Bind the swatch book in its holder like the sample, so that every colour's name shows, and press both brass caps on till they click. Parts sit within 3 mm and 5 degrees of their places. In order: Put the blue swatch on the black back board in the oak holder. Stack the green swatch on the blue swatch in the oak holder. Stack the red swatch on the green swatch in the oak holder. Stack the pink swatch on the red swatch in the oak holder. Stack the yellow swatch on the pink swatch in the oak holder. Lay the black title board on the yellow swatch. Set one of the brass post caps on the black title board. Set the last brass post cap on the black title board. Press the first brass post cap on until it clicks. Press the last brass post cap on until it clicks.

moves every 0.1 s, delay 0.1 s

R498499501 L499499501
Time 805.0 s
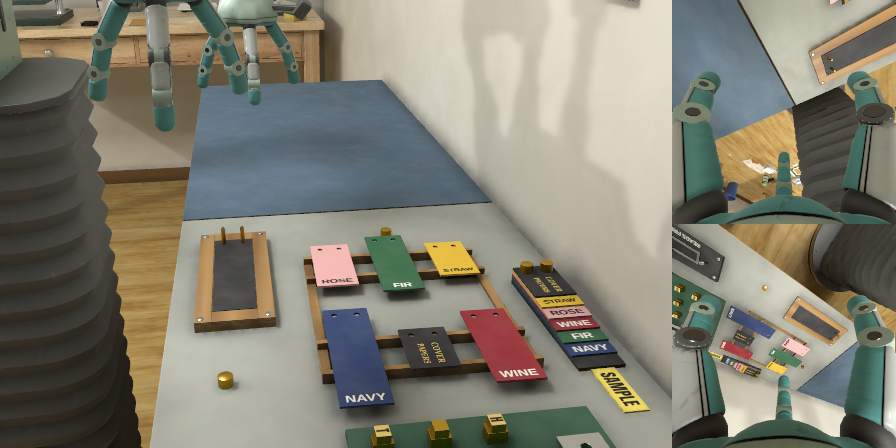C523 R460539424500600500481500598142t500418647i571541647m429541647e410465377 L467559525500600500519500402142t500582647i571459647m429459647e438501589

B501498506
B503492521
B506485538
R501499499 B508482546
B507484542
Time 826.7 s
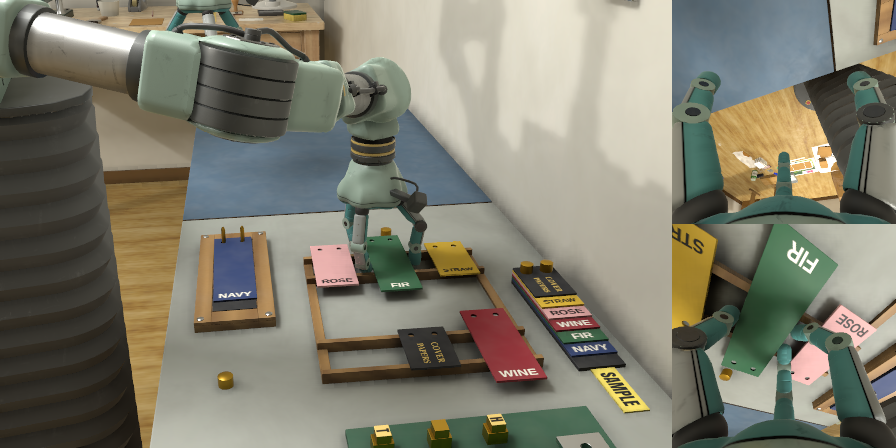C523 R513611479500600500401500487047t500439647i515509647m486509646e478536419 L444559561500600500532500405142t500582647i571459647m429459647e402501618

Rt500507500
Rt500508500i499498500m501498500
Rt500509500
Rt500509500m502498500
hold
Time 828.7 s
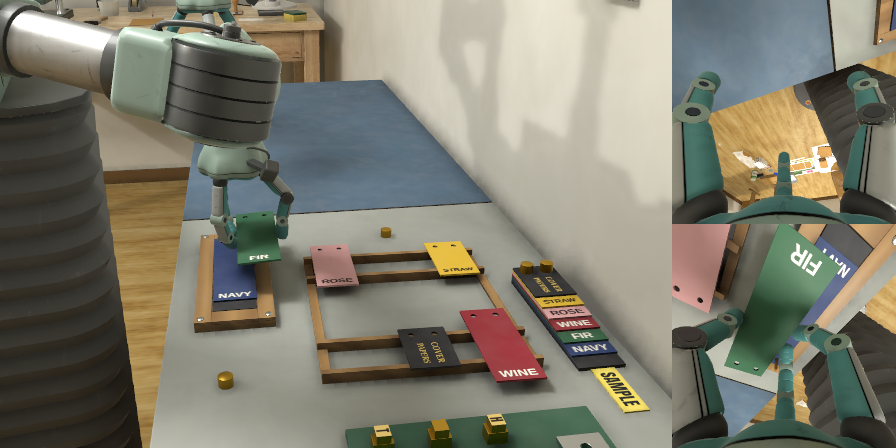C523 R464601477501600500401501485046t500443647i515511648m487511648e475534408 L444559561500600500532500405142t500582647i571459647m429459647e402501618

R481503499
R492501500
R498499500
hold
hold
R500501500500501502500
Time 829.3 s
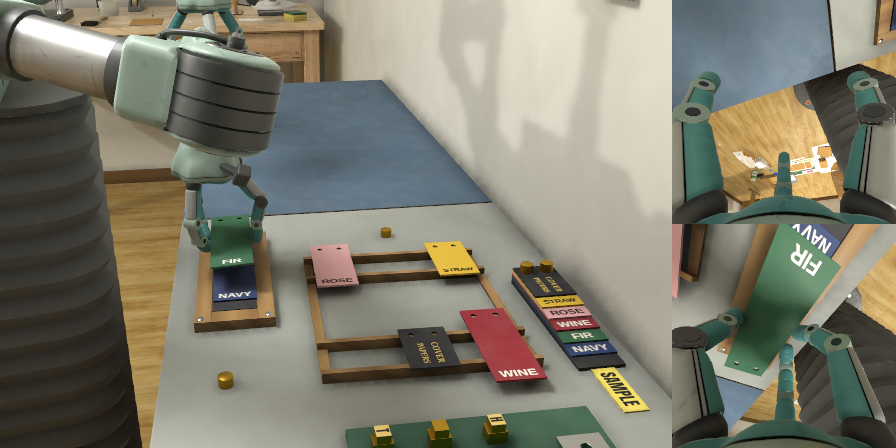C523 R458602477500600500401500484046t500443647i515511648m487511648e475536410 L444559561500600500532500405142t500582647i571459647m429459647e402501618

R501503500501501504500
R501505500501501504500
R500505499
R499505499
R499506500
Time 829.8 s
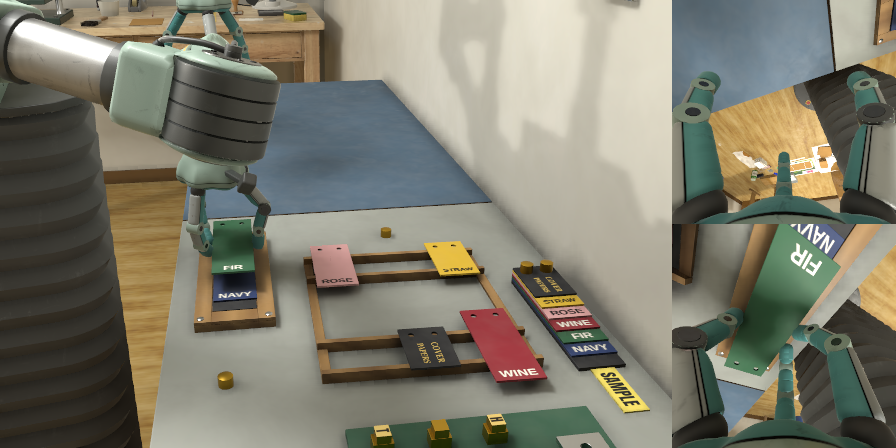C523 R458604477496600501401496486046t500443647i515511648m487511648e474538408 L444559561500600500532500405142t500582647i571459647m429459647e402501618

R498507500500501500500
R498508500500502500500
R498509500e500503502
R498508500500502500500
R498505500500502500500
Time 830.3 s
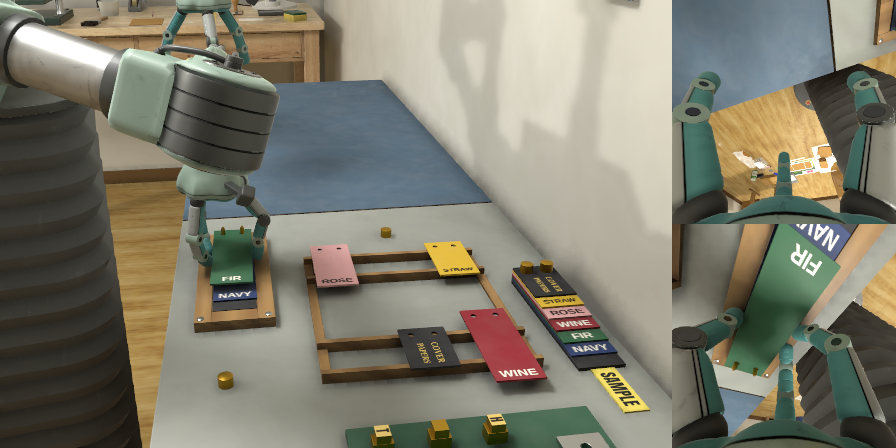C523 R458608477496600501401496487046t500443647i515511648m487511648e474540408 L444559561500600500532500405142t500582647i571459647m429459647e402501618

hold
hold
Rt500494499i503499500m501500500
Rt500493499i504498500m501500500
Rt500493499m499500500
Rt500495499i504498499m499500500
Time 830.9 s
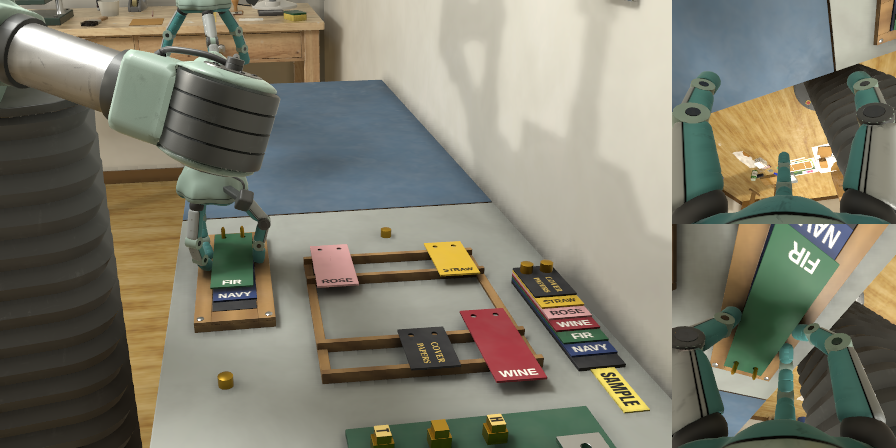C523 R457609477496600501401496489049t500439646i516510647m487511648e474541409 L444559561500600500532500405142t500582647i571459647m429459647e402501618

Rt500498500
Ri501501500
Ri498501500
Rt500500501
hold
Rt500499501
Rt500498500
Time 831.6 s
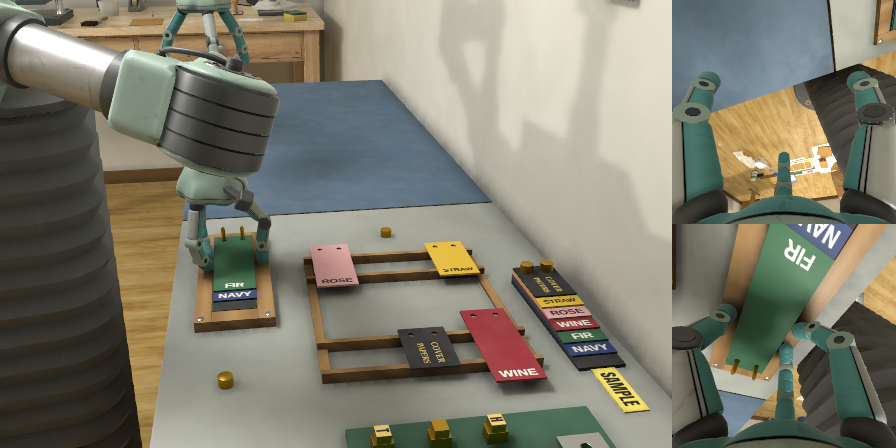C523 R457609477496600501401496489053t500433647i517509647m487511648e474541409 L444559561500600500532500405142t500582647i571459647m429459647e402501618

Rt500497500
Rt500497500
R499497499t500495500
R501487499t500495499
R505477496t500495499
R520476487t500499500m499499500
R535483477t500502501m498499500
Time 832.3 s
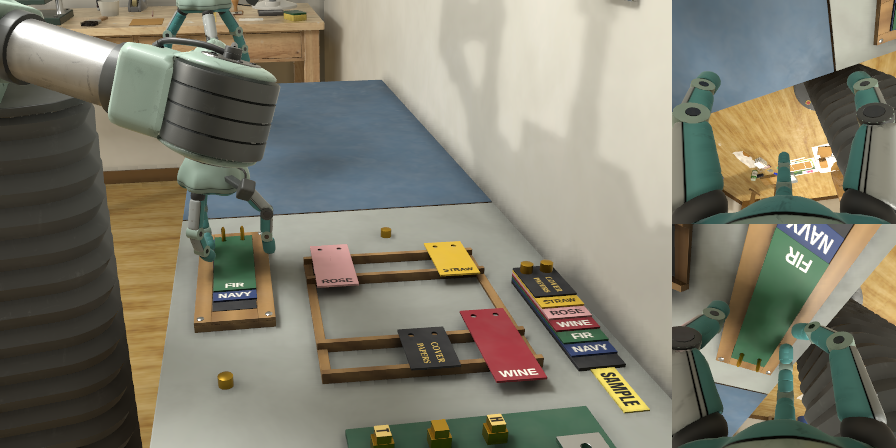C523 R459604476496600501401496489057t500427646i517509647m487511648e474538408 L444559561500600500532500405142t500582647i571459647m429459647e402501618

R547491470500500499500t500503501m498499499
R551496467m498499499
R551499467
R551499467499499499500t500501500
R551498468m499500500
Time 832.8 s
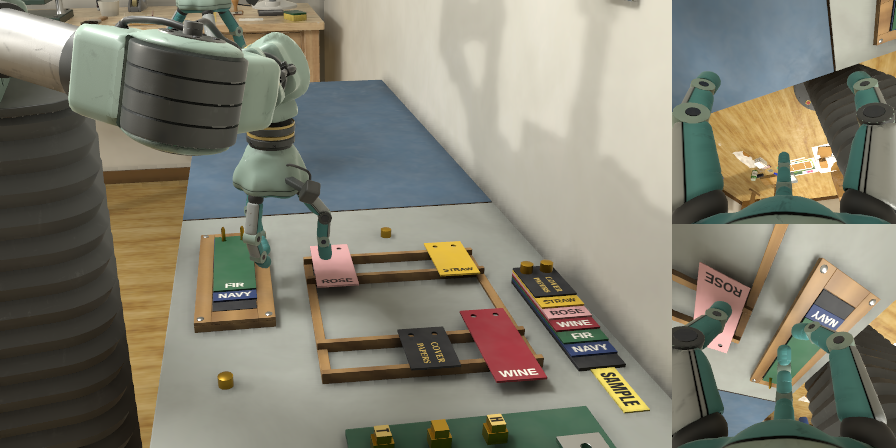C523 R481601463496600501401496489056t500429647i517509647m484509647e470531395 L444559561500600500532500405142t500582647i571459647m429459647e402501618

R551498468
R551499468500500498500
R551499467
R551498467
R551498467499499498500
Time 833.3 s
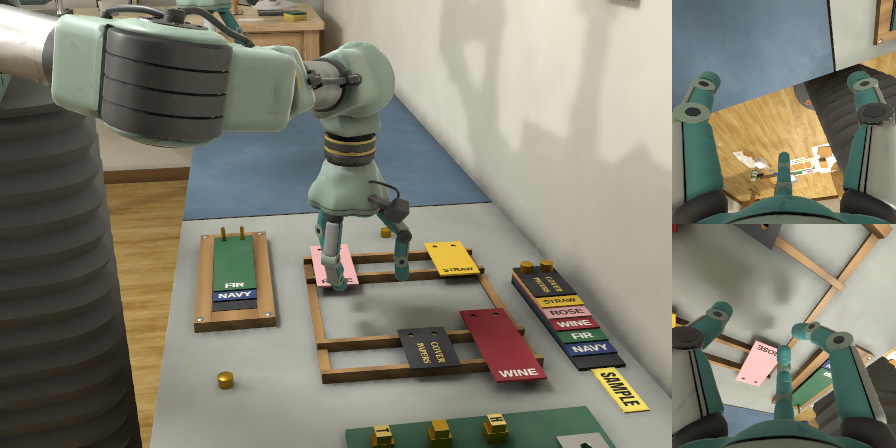C523 R506601448497600501401498488056t500430647i517509647m484509647e467528391 L444559561500600500532500405142t500582647i571459647m429459647e402501618

R551498468
R551499468
R550500469
R547502470500500498500
R538506475
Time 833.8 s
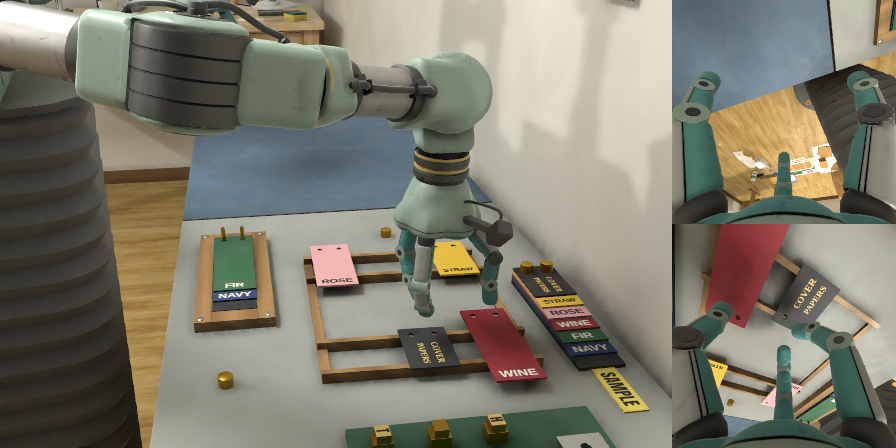C523 R531602433498600500401498487056t500430647i517509647m484509647e471528397 L444559561500600500532500405142t500582647i571459647m429459647e402501618

R528510482
R515508490
hold
hold
hold
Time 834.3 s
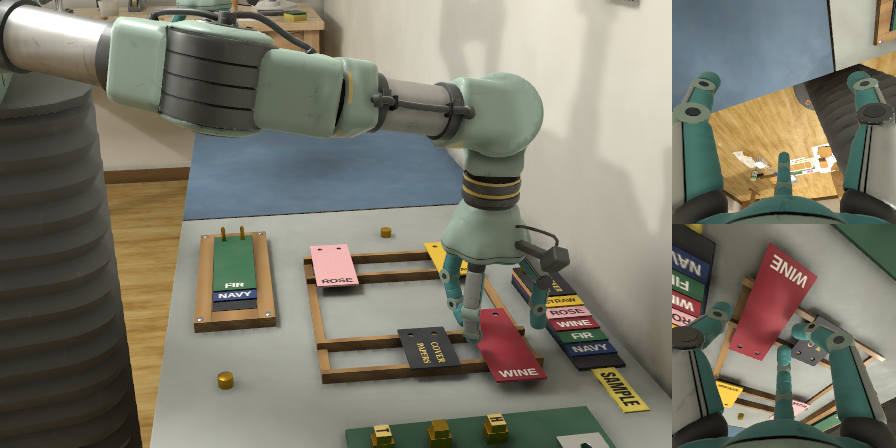C523 R541605427499600500401500487056t500430647i517509647m484509647e475531406 L444559561500600500532500405142t500582647i571459647m429459647e402501618

hold
hold
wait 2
R497498501
hold
hold
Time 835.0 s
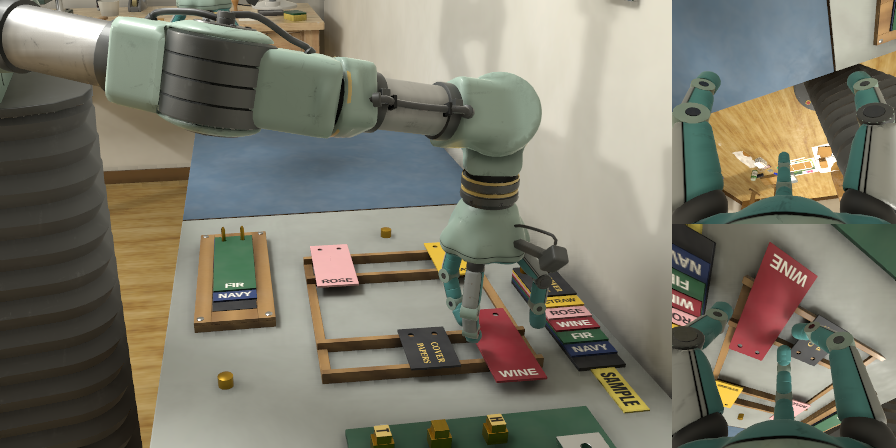C523 R541605427500600500401500487056t500430647i517509647m484509647e475531406 L444559561500600500532500405142t500582647i571459647m429459647e402501618

hold
R498505501t500499500
R498512502
R498516502
R498514501
R498508500
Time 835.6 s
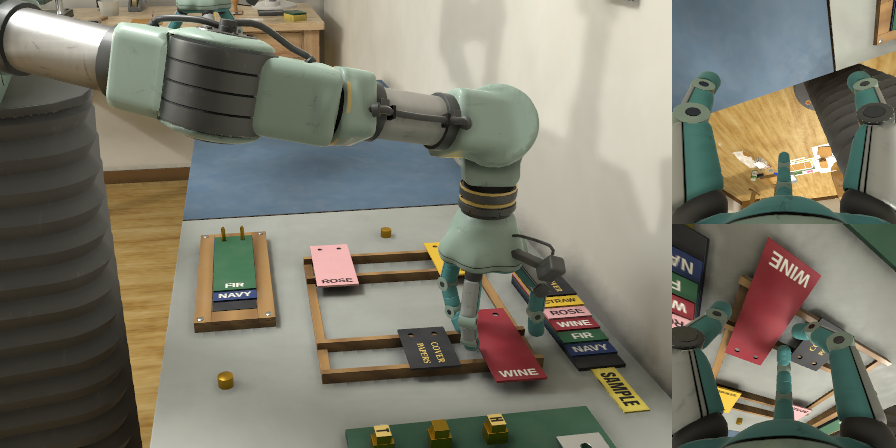C523 R541609427500600500401500487057t500429647i517509647m484509647e475533407 L444559561500600500532500405142t500582647i571459647m429459647e402501618

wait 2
Rm498501501
hold
Rt500507501i498499500
Rm502499500
Ri498499500
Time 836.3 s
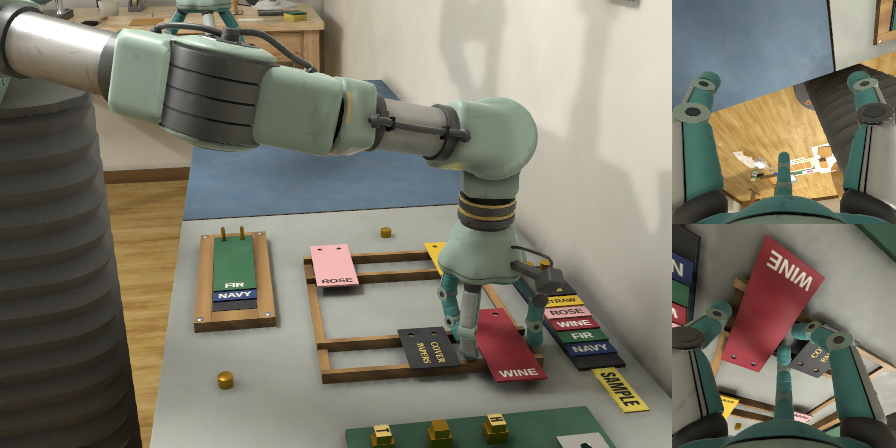C523 R541611427500600500401500487055t500430647i517509647m484509646e475534407 L444559561500600500532500405142t500582647i571459647m429459647e402501618

Rt500505500i497499500
Ri497499500
Rt500504499
Rt500504499i497498499
Rt500505499i496497498
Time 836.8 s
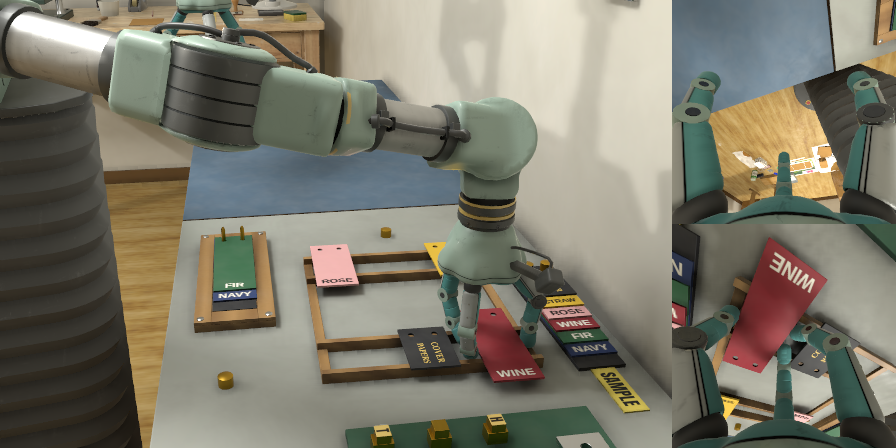C523 R541611427500600500401500487047t500438647i513508647m486508646e475534407 L444559561500600500532500405142t500582647i571459647m429459647e402501618

Rt500507500m501499500
Rt500509500
Rt500509500i499497499
Rt500509500
hold
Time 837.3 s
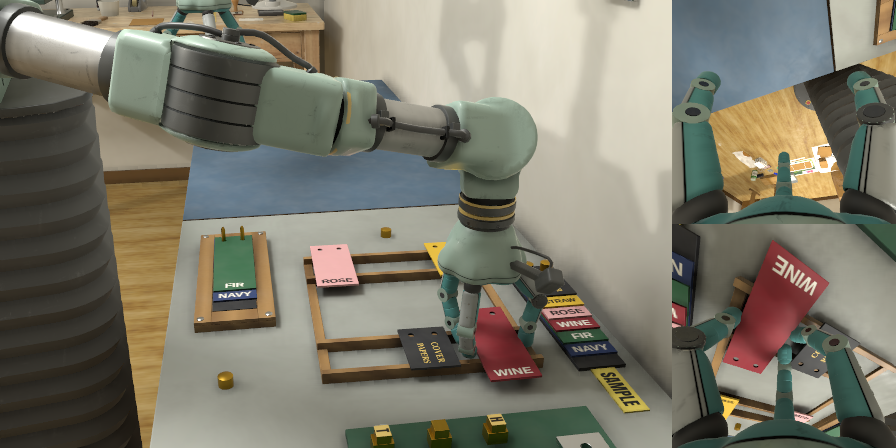C523 R541611427500600500401500487045t500442646i512509647m486510647e475534407 L444559561500600500532500405142t500582647i571459647m429459647e402501618

hold
R498485501
R495473502
R483467510
R468472520
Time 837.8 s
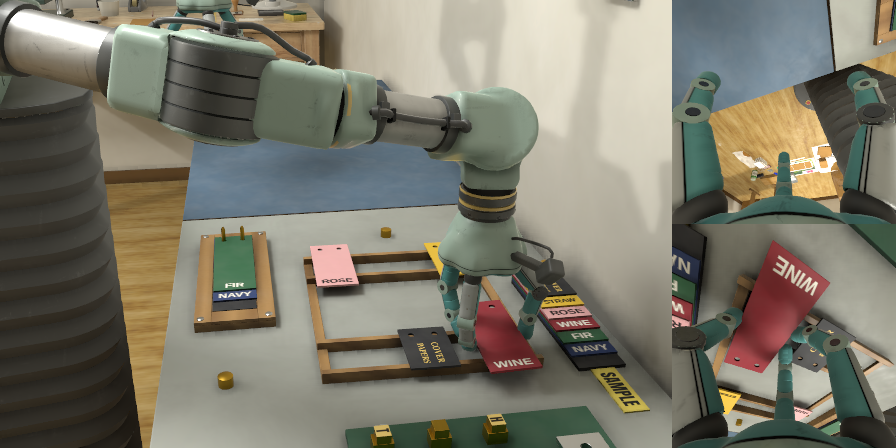C523 R540606428500600500401500487045t500442646i512510647m486510647e474530403 L444559561500600500532500405142t500582647i571459647m429459647e402501618

R455482529500499500500
R448491532
R445497534
R445499536
R445499536
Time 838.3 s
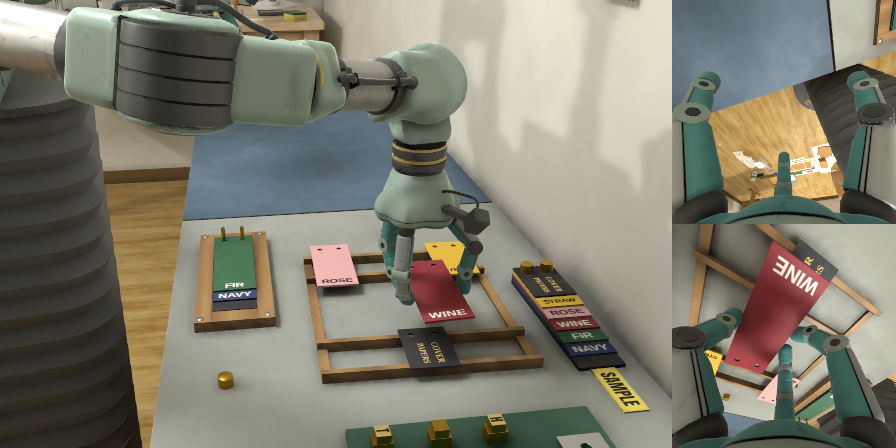C523 R521600439501600500401501487045t500442646i512510647m486510647e469527393 L444559561500600500532500405142t500582647i571459647m429459647e402501618

R445499535500499500500
R445499534
R445499535
R445499535
R445499535500499501500
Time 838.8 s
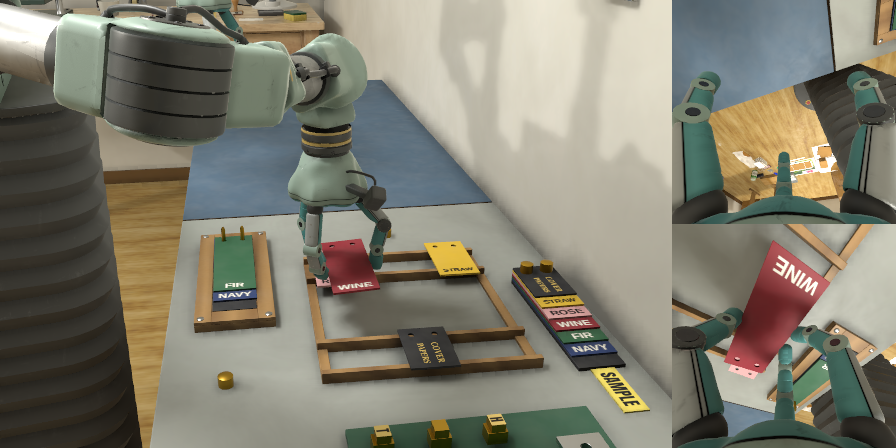C523 R493600457501600500401501486045t500442646i512510647m486510647e469529393 L444559561500600500532500405142t500582647i571459647m429459647e402501618

R446499535
R446499535e514507528
R446499534
R448499532
R456501527
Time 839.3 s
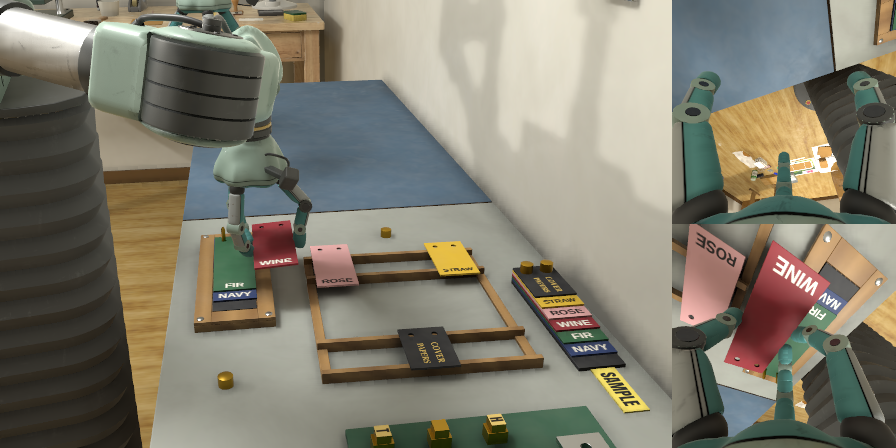C523 R468600473501600500401501485045t500442646i512510647m486510647e474533406 L444559561500600500532500405142t500582647i571459647m429459647e402501618

R466503521
R480503512
hold
hold
hold
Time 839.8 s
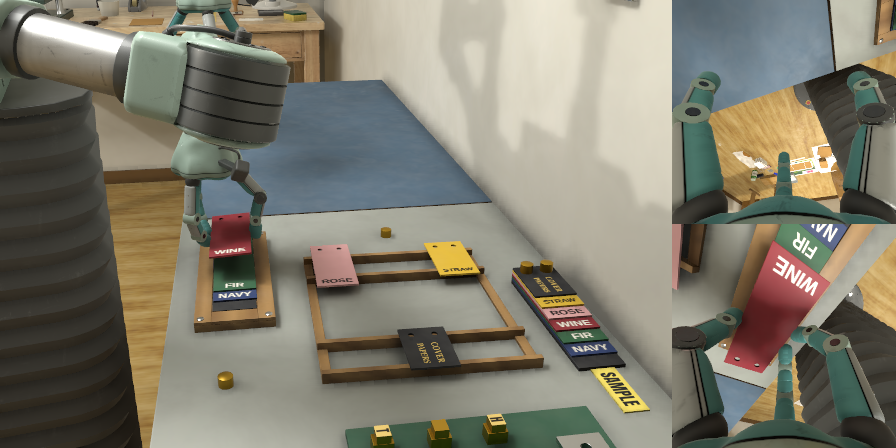C523 R457602480500600499401500485045t500442646i512510647m486510647e477536413 L444559561500600500532500405142t500582647i571459647m429459647e402501618

hold
hold
R500499499
hold
hold
hold
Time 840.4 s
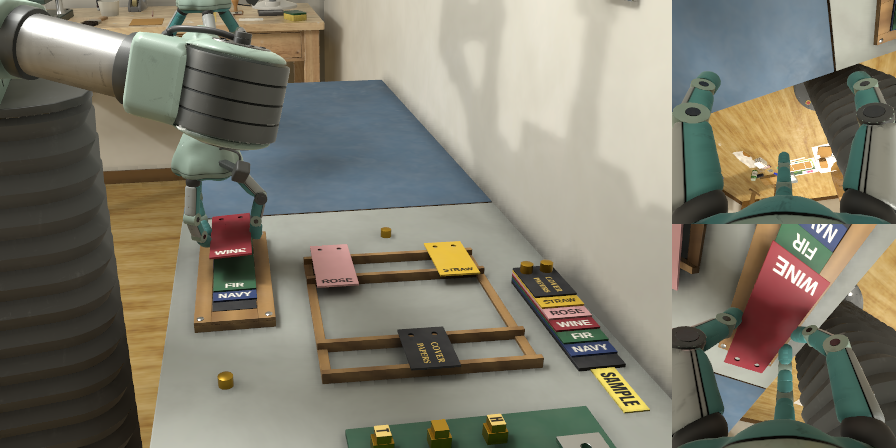C523 R457602480500600500401500485045t500442646i512510647m486510647e476536413 L444559561500600500532500405142t500582647i571459647m429459647e402501618

R500502499501499503500
R501504498501499506500
R501506498501499505500
R500506499
R499506500
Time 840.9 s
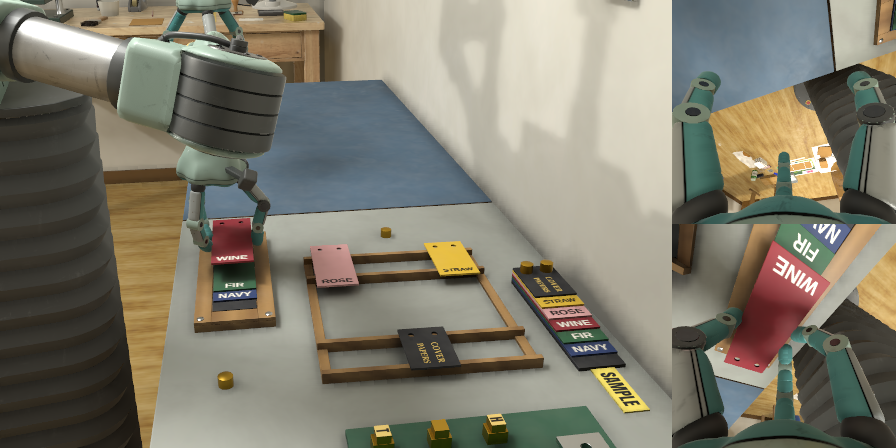C523 R457604479495600501401495484045t500442646i512510647m486510647e476537411 L444559561500600500532500405142t500582647i571459647m429459647e402501618

R499506500
R499506500500501500500
R498507500500502500500
R498507500500503500500
R498507500
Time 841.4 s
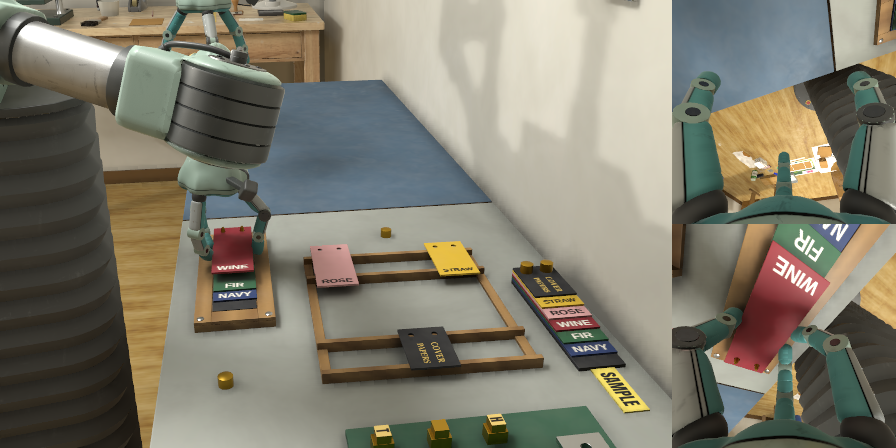C523 R457607479494600501401495485045t500442646i512510647m486510647e475540411 L444559561500600500532500405142t500582647i571459647m429459647e402501618

R498504500
R498502499500501500500
Rt500502501
Rt500503501
Rt500504501
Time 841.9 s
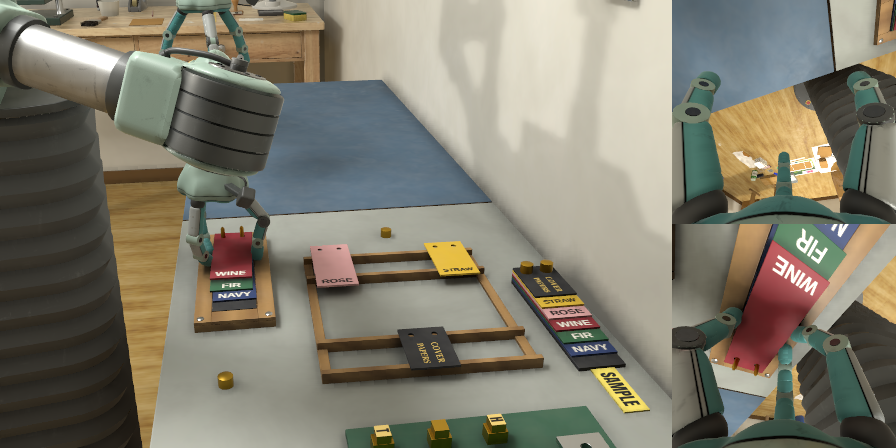C523 R457609479495600501401495487045t500441647i512510647m486510647e475541411 L444559561500600500532500405142t500582647i571459647m429459647e402501618

Rt500496500i502501500m500501500
Rt500493499i502502500
hold
Rt500493499
Rt500493499m500499500
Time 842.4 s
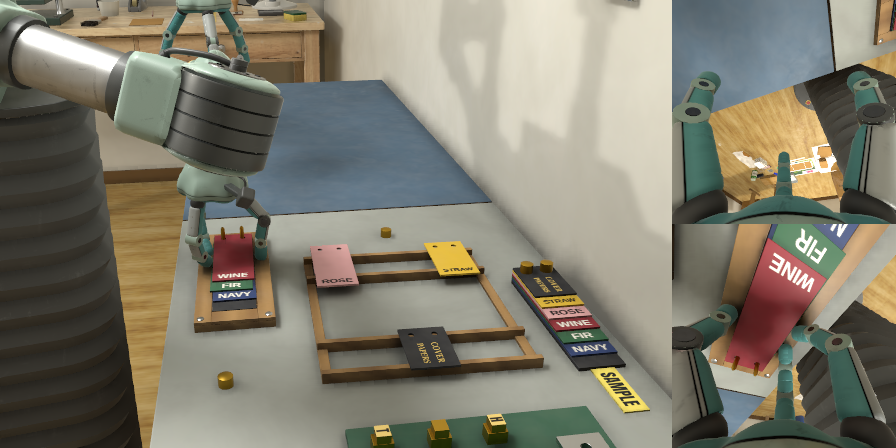C523 R457609479495600501401495487052t500434646i514511647m486511647e475541411 L444559561500600500532500405142t500582647i571459647m429459647e402501618

hold
Rt500496499i500499500
Rt500499500
Rt500500501
Rt500501501
Rt500500501
hold
Rt500500501
hold
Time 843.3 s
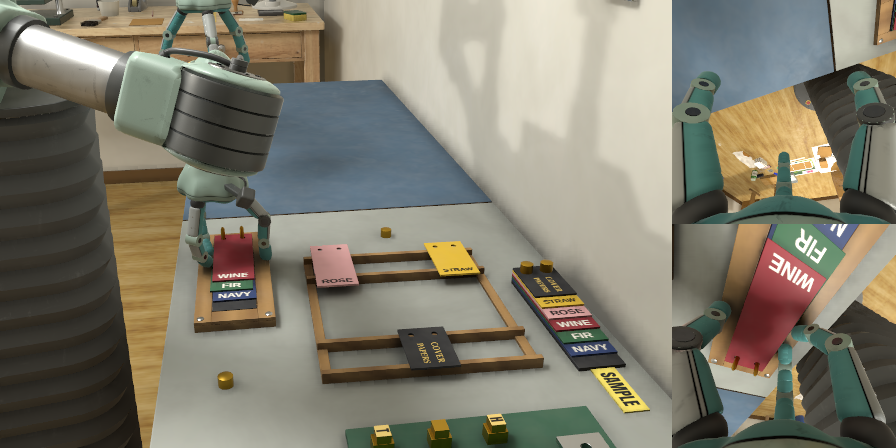C523 R457609479494600501401495487055t500429647i514510647m486510647e475541411 L444559561500600500532500405142t500582647i571459647m429459647e402501618

R499497500t500498500
R501488500t500496499
R505479499t500494499
R520477498500500499500t500500499i501500500m499500500
R535483496500500498500t500504501m498500500
R548490494500500498500i502499500
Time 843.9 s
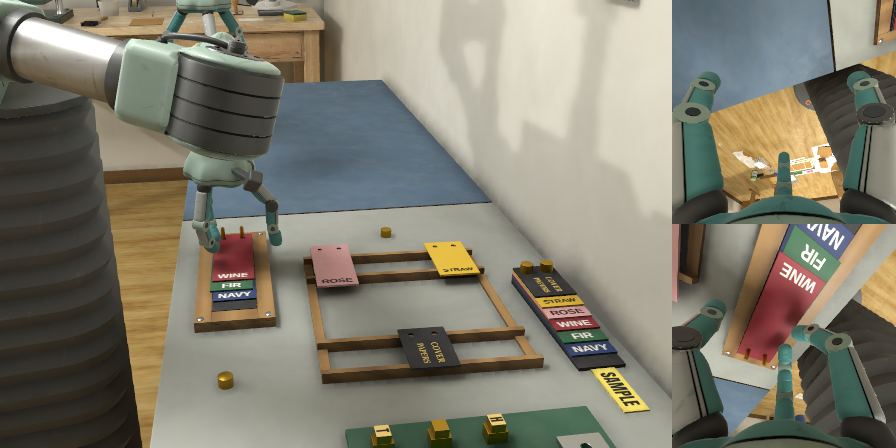C523 R464602479496600501401496487057t500426646i515510647m485510647e475536409 L444559561500600500532500405142t500582647i571459647m429459647e402501618

R553496493500500498500t500504501
R553500493500500498500t500502500
R549504494500499497500
R540508495
R528510497499500498500
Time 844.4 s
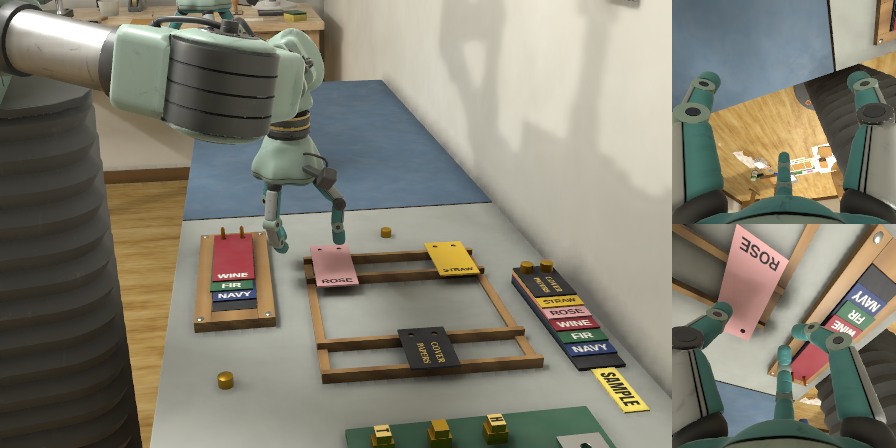C523 R486602477498600501401498487056t500430647i516509647m484510647e475533407 L444559561500600500532500405142t500582647i571459647m429459647e402501618

R515508498
hold
hold
hold
hold
